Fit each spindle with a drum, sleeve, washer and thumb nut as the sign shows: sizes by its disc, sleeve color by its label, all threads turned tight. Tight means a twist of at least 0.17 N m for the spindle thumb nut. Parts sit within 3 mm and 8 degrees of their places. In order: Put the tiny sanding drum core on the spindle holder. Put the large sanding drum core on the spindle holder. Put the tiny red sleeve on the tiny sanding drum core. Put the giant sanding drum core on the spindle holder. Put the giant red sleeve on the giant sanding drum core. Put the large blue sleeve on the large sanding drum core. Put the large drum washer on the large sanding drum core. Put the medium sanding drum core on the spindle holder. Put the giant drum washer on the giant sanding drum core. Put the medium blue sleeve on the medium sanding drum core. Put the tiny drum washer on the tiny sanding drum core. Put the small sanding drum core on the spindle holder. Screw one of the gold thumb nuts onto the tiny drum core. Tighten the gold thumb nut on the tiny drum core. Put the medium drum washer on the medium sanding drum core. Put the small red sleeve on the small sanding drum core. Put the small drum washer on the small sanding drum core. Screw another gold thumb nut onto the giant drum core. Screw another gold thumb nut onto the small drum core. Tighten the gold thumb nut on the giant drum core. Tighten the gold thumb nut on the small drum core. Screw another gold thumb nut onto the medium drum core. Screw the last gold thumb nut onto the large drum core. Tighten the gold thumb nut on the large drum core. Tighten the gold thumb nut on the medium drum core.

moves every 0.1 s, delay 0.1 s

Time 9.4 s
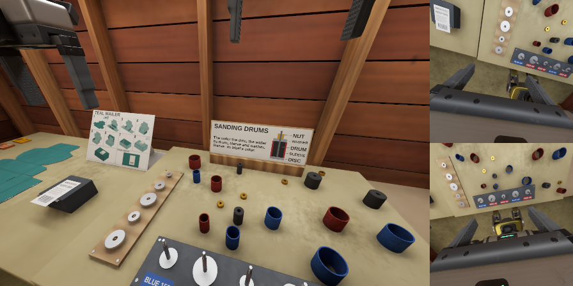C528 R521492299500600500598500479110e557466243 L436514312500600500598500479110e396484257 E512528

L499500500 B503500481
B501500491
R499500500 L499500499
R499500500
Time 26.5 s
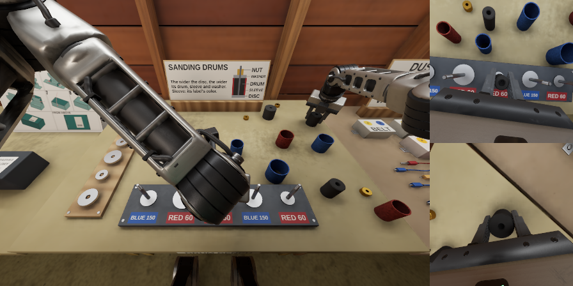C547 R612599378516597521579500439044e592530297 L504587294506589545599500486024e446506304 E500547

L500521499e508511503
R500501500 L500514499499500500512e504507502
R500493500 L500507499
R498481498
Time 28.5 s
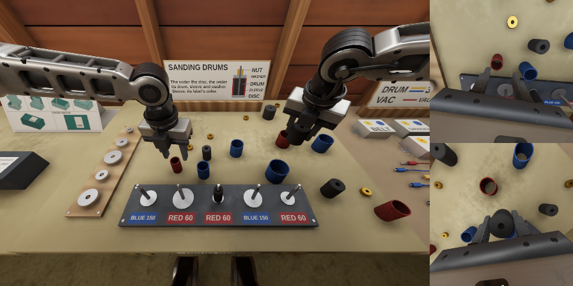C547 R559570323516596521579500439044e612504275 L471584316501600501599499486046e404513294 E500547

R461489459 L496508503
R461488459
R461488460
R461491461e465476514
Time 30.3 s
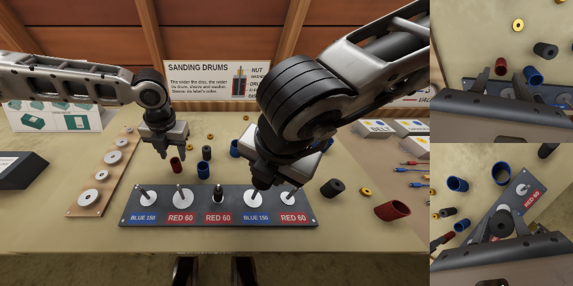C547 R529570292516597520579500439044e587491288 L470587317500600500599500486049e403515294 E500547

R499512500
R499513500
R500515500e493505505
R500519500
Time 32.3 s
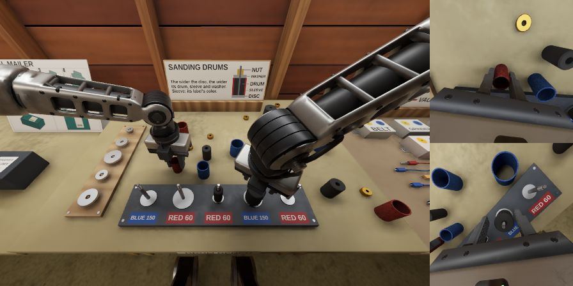C547 R530580297515596523584500445056e587495291 L470598317500600500599500486030e405520296 E500547

R519497551501493499500e525508490 L501492499
R519502552501493499505e519510494 L503482497
R519502552502493499500e513511497 L511470491
R519502553502493499500e510510499 L520463485
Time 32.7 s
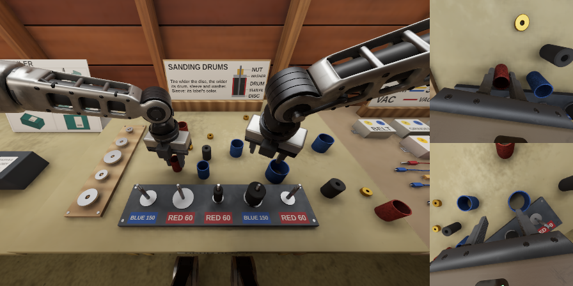C547 R537578315514596525588500453061e595498288 L470594317500600500599500486030e405518295 E500547

R519503553502493500500e506510501 L528463478
R519503552502493500500 L533466474
R519503552502493499500 L535468472
R518503552502493499504 L536468472
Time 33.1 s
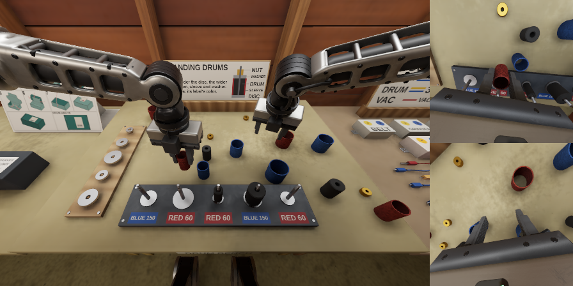C547 R546580338512595529592500462061e598503288 L481579308500600500599500486030e412509297 E500547

R518503552501493499500 L535469472
R518503552501492500503 L534472473
R517503552502492500500 L530484476e531484502
R517503552503493500500 L525497481
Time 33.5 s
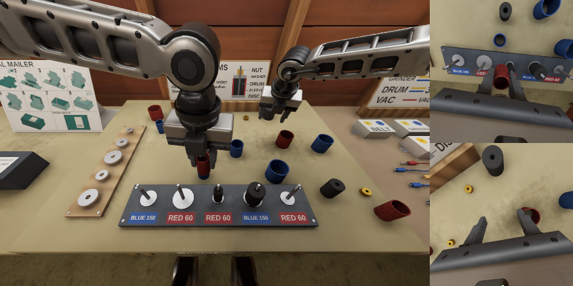C547 R554581360510595531596500472066e596509292 L496566296500600500599500486030e425501299 E500547

R517503552502493500500 L515506489
R516503550502493500503 L506510496
R513504543502494499500 L501509500
R510505535502496499500 L500505500
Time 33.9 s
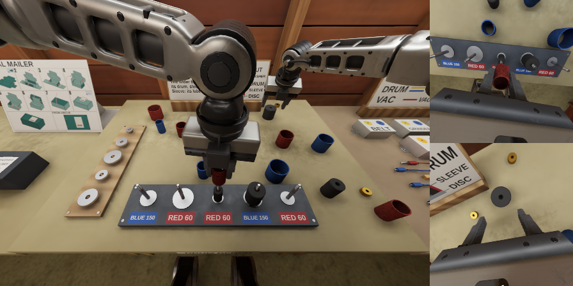C547 R563582384506594534598500483069e585519300 L503568290500600500599500486030e433499301 E500547

R505507522501497500500 L500502500
R501508510 L499501500
R499506504 L500501500
R499503502
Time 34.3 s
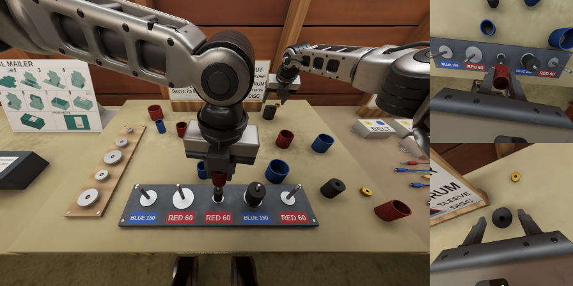C547 R566585392505594535599500486069e579523303 L503568290500600500599500486030e433500301 E500547

hold
hold
hold
L500507500
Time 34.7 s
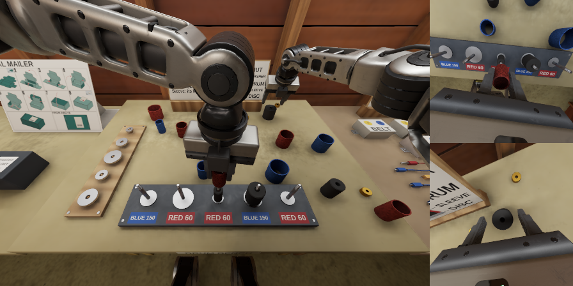C547 R566586392505593535599500486069e579524303 L503569290500600500599500486030e433500301 E500547

L500515501
L500521501
L500523500
L500520499
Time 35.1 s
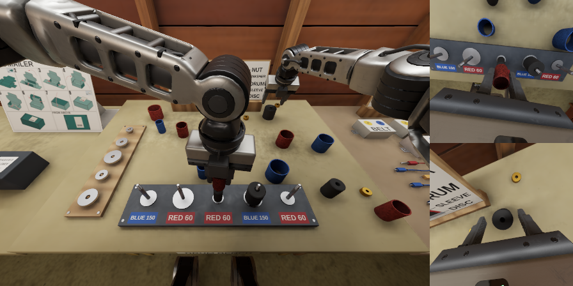C547 R566586392505593535599500486069e579524303 L503575291500600500599500486030e434503302 E500547

L499516500
L500517500
R500501500 L500521500
R500509500 L500523500e506508503
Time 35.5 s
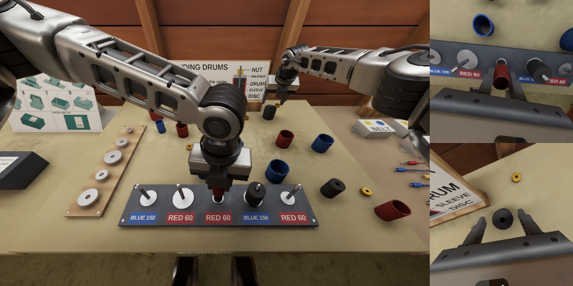C547 R566585392505593535599500486069e579524303 L503583291500600500599500486030e435507304 E500547

R499518501 L500523500
R499525501 L500519500
R499527501 L500513500500500500512
R499522501 L500506500
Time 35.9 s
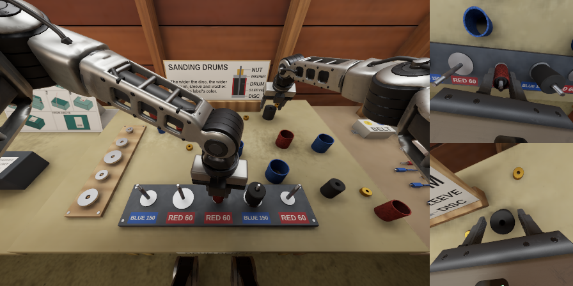C547 R565595392505593535599500486069e577529304 L503593291500600500599500486039e438512305 E500547

R499516500 L500502500
R500508500
hold
hold
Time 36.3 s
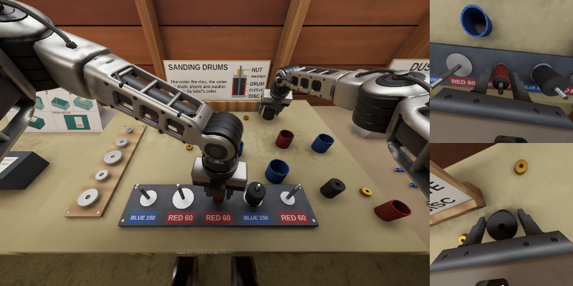C547 R565599393505593535599500486069e576532304 L503593291500600500599500486042e438512305 E500547

R500500500500500500478
hold
hold
hold
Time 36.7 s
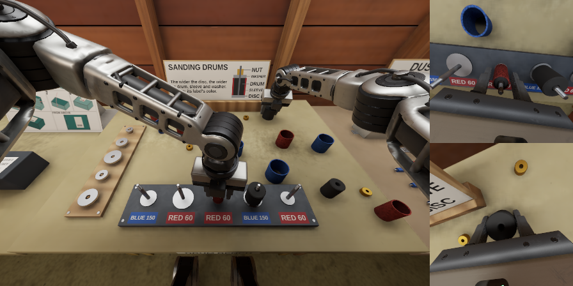C547 R565599393505593535599500486051e576532304 L503593291500600500599500486042e438512305 E500547

L500499500
L500491500
L500481501501500500500
L499468502502499499500
R500499499 L497460506504499499503
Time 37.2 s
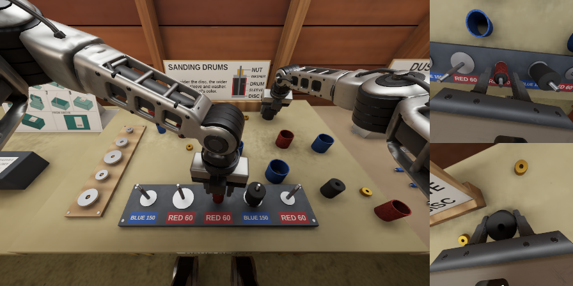C547 R565599393505593535599500486052e576532304 L503588291500600501599500486042e437510305 E500547

R499491498 L489463518505500500500
R496482496 L479473530505501500503
R488474487e516472495 L472487539504500499500e466497490
R478472475 L470499543504500499503e468503491
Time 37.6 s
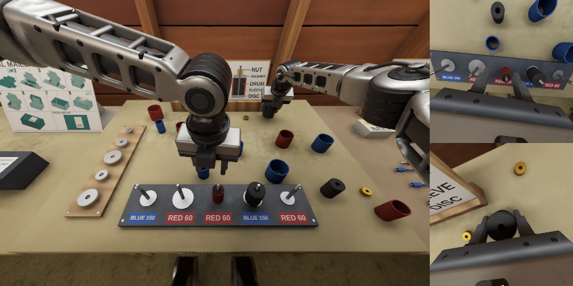C547 R564595391505593535599500486052e578529303 L497574300501600508599500486048e428502301 E500547

R472476465 L469505544504500500500
R467483460 L469506544504500500503
R465487459 L469505544504500500500
R464488458 L468505544504500500503
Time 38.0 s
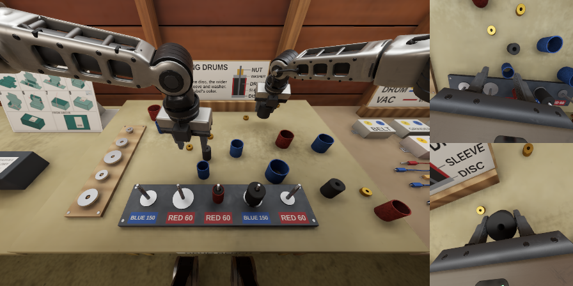C547 R551586376505593536599500486052e586516299 L484576319502599513599499486054e415505297 E500547

R464488458 L469505544504500500500e483507493
R465487458 L469505545505500500504
R465487459 L469504545505500499500
R464487459 L469504544504499499503
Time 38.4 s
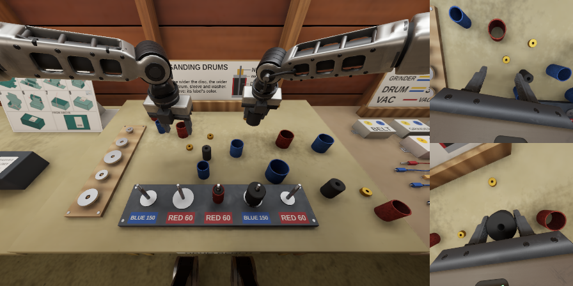C547 R534580357505593536599500486052e586505296 L469578341503598520599500486061e406511294 E500547

R463487459e485481499 L469504544504500500500
R464487459 L470504544505500500503
R465488458 L470505544505500500500e500508502
R464488458 L470504544504500499503e503509504
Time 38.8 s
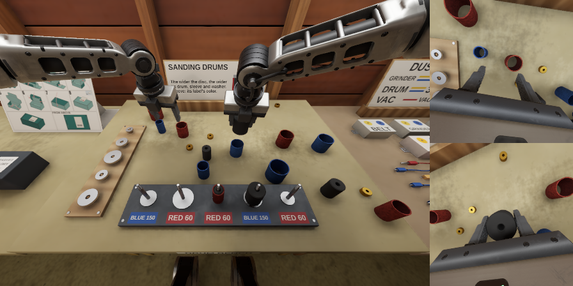C547 R519575339505593536599500486052e579498296 L456580360504597526599500486067e405515295 E500547

R465487459 L470504544504500499500e506511506
R465487460 L470505544505500500503e510510508
R465488459 L471504544505500500500
R465488459 L472504542504500499500
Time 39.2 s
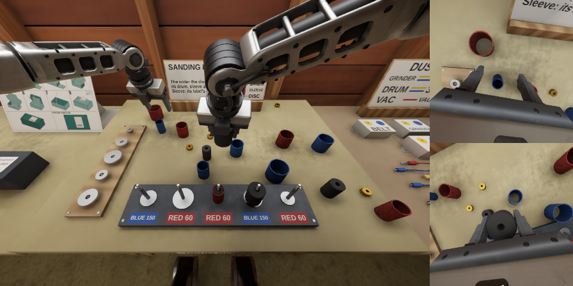C547 R505570324505593536599500486052e571493296 L444582377504595530599500486073e407518297 E500547

R465488459 L476505536504500499500
R465487459 L481506529
R466488459 L489507518502500500500
R467491462 L496507508502500500503
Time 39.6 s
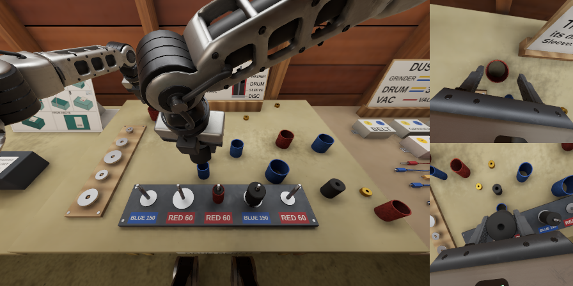C547 R490565306505593536599500486052e556488295 L434584391505594534599500486073e415525302 E500547

R472501468e465495492 L499505503
R479510476 L500502502
R489514487
R496514495 L502501500
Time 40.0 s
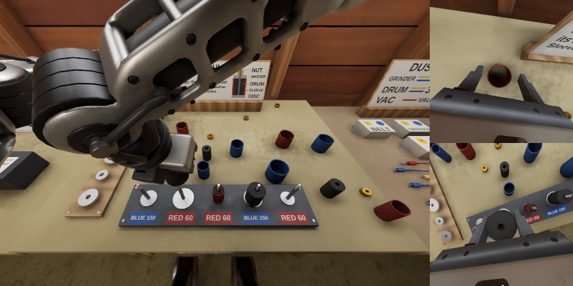C547 R480566294505593536599500486052e541486292 L433586393505593535599500486076e417527303 E500547

R500509499
R500504500
R500501501
hold
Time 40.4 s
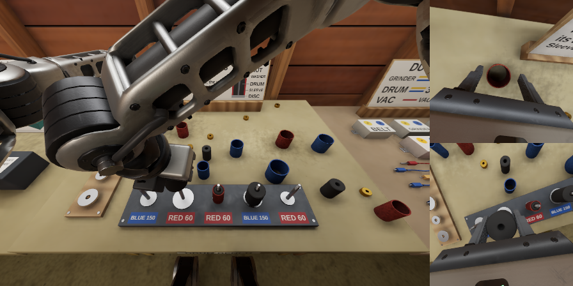C547 R479570293505593535599500486052e539488292 L434586392505593536599500486076e417527303 E500547

R500500500
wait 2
R500505500
R500510500 L500501500
R500513500 L499509500
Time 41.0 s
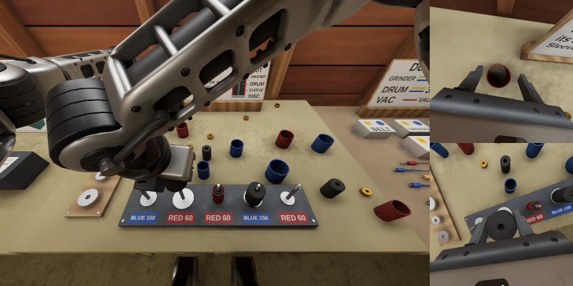C547 R479571293505593536599500486052e539488293 L434586392505593535599500486076e417527302 E500547

R499513500 L499517500
R499515500 L499524501
R500518500 L499526501
R500523500 L499523501
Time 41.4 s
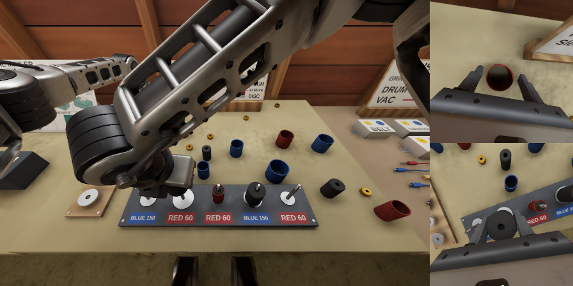C547 R479577293505593536599500486052e536491294 L433593393505593535599500486076e418531303 E500547

R500527500 L499515501500500500478
R500528500 L499508500
R500526500e492518505
R500520500e495518506
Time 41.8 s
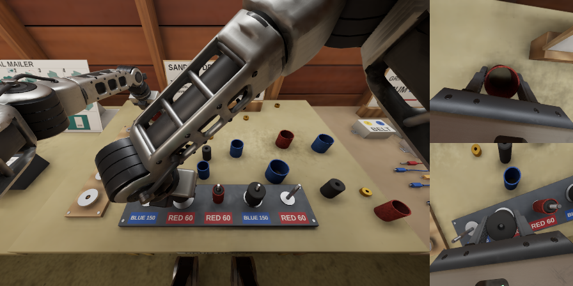C547 R479590294505593536599500486052e531499296 L433600393505593535599500486057e420535303 E500547

R500514500500500500511e498515506
R500507500e500509504
hold
hold
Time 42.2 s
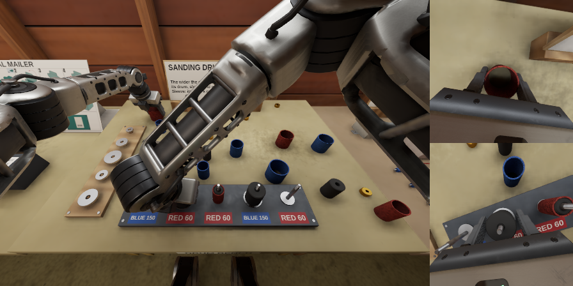C547 R479595294505593536599500486063e531503298 L433600393505593535599500486057e420535303 E500547

L501499500
L501491500500499500500
R500498500 L500480500500498500500
R500491499 L501467497500497500500e490478498
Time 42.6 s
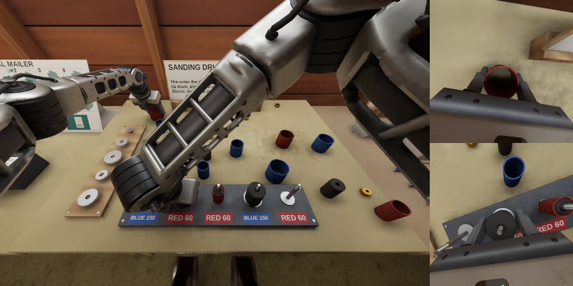C547 R479595294505593536599500486063e531503298 L433598393505593535599500487057e420534303 E500547

R500481499499501500500 L503458492500496500500e485472494
R501469499498502500500 L509461480500496500500e476469488
R504460501497503500500 L515470467500495500500e470471483
R515461505496504501500 L519480457500495500500e469477480
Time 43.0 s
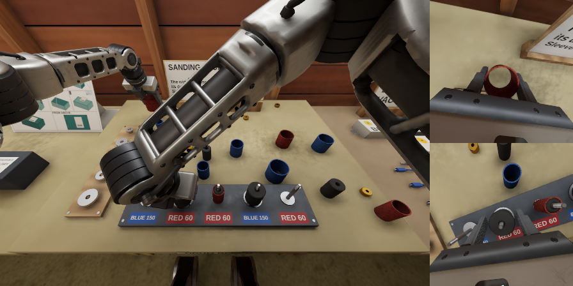C547 R479585293506594534599500484063e536497297 L436582387502593536600500493057e409520298 E500547

R528467510495505501500 L521486453500495500500e473479479
R540482516496505501500 L523491451499496500500
R547496518496505501500 L523491451499496500500
R550504519496504500500 L523491451499495500500
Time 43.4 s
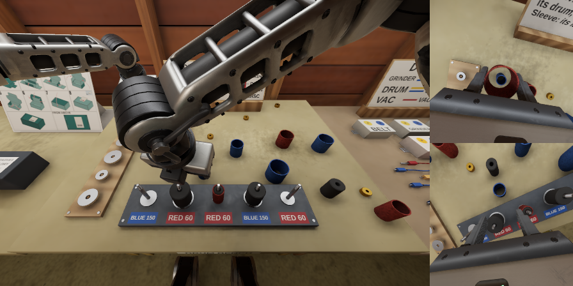C547 R490574297506596528598500478063e551493298 L444576369500593536600500499057e401514292 E500547

R550506520496504500500 L523490451499495499500
R550506520497504500500 L523490452500496499500e494487490
R550505519497504501503 L523491452500496500500e498486493
R550504519497504501500 L523491451499495500500e501488496
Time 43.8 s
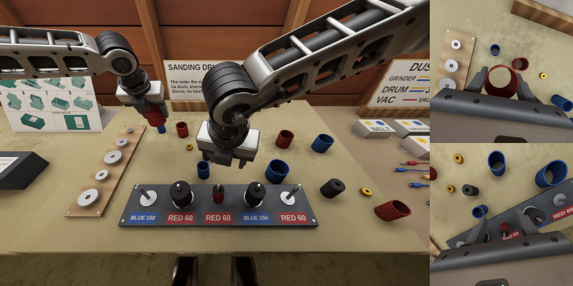C547 R514576306506597522596500472063e581497295 L454571346498593536600500506057e396507286 E500547

R549504519496504501500 L523490451499495500500e504488498
R549504520496504500500 L523490452499496500500e507486500
R550504520497504500500 L523490452499496500500e511484502
R550505520497504501500 L524490451499495500500
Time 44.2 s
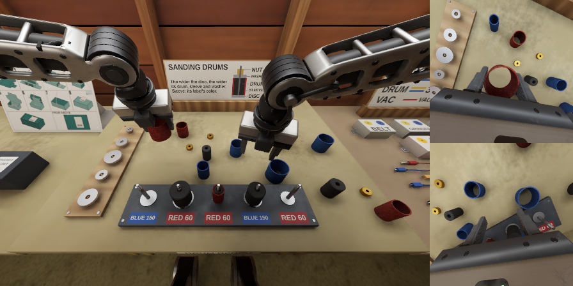C547 R533577314506599516594500467066e596501288 L462567327496593536599500512057e397503285 E500547

R549505520497504501500e530512477 L524490451500495500500
R549505519497504501500e526511477 L523491452500496500500
R549504519497504501500e522511479 L522494454499496500500
R550504519497504501500 L519503462499496500500
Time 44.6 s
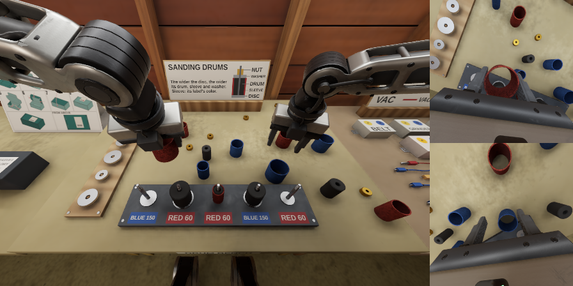C547 R557580323504599511592500461066e613508276 L473563304493593536598500520057e409493288 E500547

R550504520497504501503 L515512472499496500500
R549505520497504501500 L509515483499497500500
R549505520497504501500 L504513493
R548504519497504501500 L501510498
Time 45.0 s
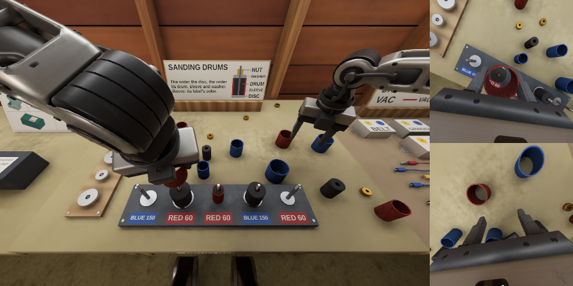C547 R578582331502600505589500455069e618513270 L478567293491593535597500525057e418492292 E500547

R546504519497504501500e501502499 L500506500500500499500
R540505516497503501500e499502502
R532505513498503501500
R520507508
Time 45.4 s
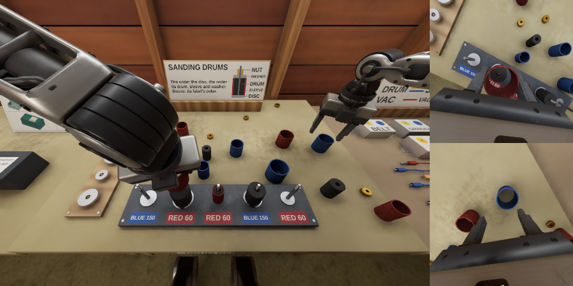C547 R595583338500600501587500451069e618514270 L478570293491593535597500525057e418493293 E500547

R510508505
R503506502 L500500500
R501503501
R500501500
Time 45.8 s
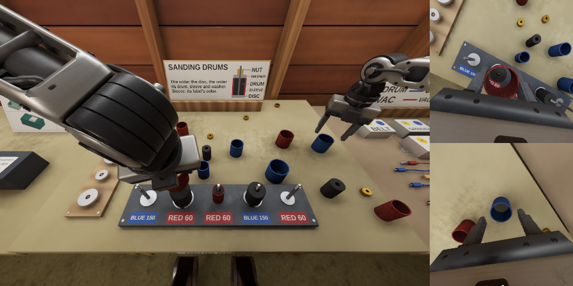C547 R601586340500600500586500450069e618516271 L478570293491593535597500525057e418493293 E500547

hold
hold
hold
R500508500 L500508500
R500516500 L500516500
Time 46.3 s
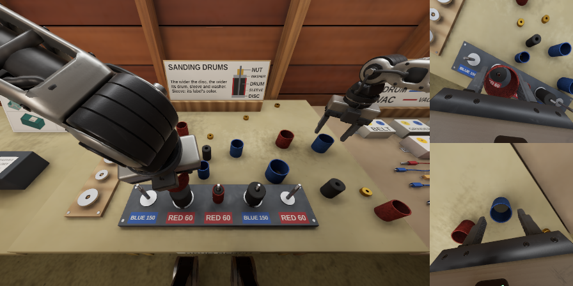C547 R601587340500600500586500450069e618516271 L478570293491593535597500525057e418493293 E500547

R500522501 L500522500
R500523500 L499523500
R500519500 L499521499
R500513500500500500479 L500517499
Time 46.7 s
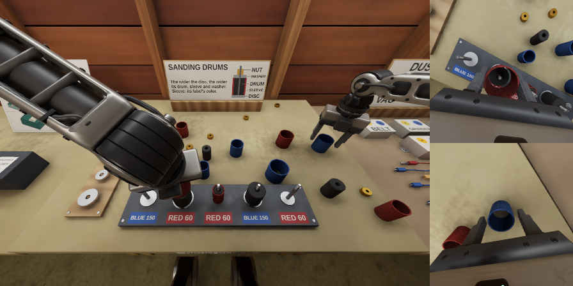C547 R601597340500600500586500450069e618520273 L478580293491593535597500525057e421499297 E500547

R500506500 L500517500e509507505
L500520500
L500523500
L500524500
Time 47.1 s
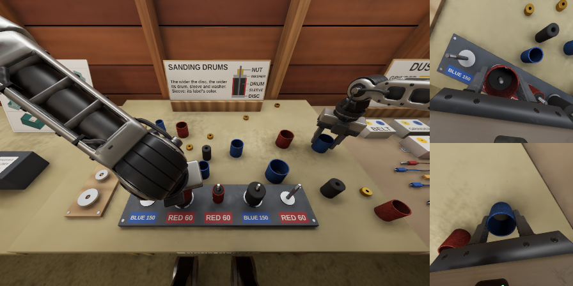C547 R601598340500600500586500450050e617520274 L478587293491593535597500525057e424502300 E500547

L500520500
L500513500500500500512
R497494498 L500506500
R492487494
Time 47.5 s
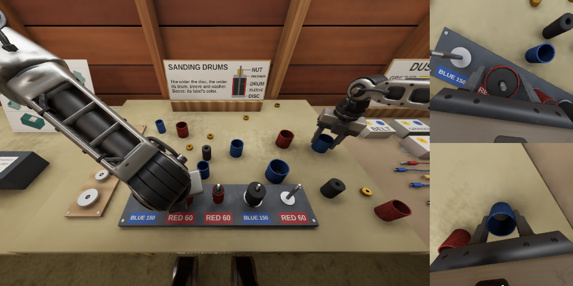C547 R601598340500600500586500450050e617520273 L478595293491593535597500525069e426508302 E500547

R481483487
R470483479 L500499499
R463482475 L500491500499500500500
R461481473 L500481500498499500500
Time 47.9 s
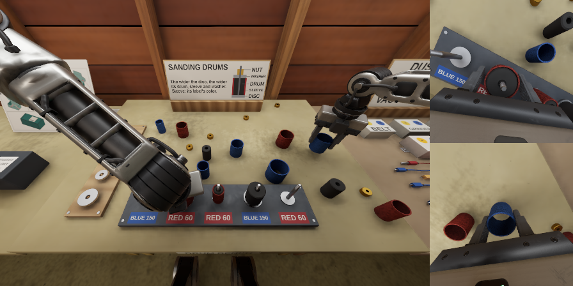C547 R592591333500600500586500450050e619518270 L478595293491594534597500525069e426509303 E500547

R461480473 L500468499497498499500
R461480473 L497459499495498498500
R460480472 L485459498491497497500
R459481472e494486504 L471467497488496497500e444491465
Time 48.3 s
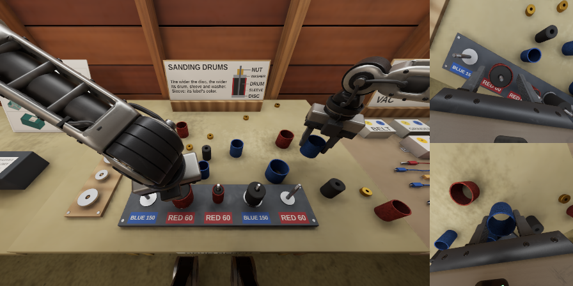C547 R574582322500600501586500450050e620515267 L477580293492596528596500528069e419501298 E500547

R459481473 L458482497486495496500e437507459
R460481473 L451497497487495496500e437521455
R460481473 L447504497491496497500
R460480473 L446505498495498498497
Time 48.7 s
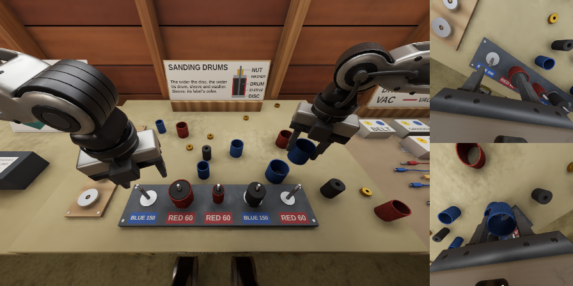C547 R557574310500600501586500450050e617509270 L459574292497599509594500534069e393503281 E500547

R460480472 L446504499497499499500
R461481472 L446504500
R462482474 L446505500499499501500
R463485475e472477515 L446506500499499501500
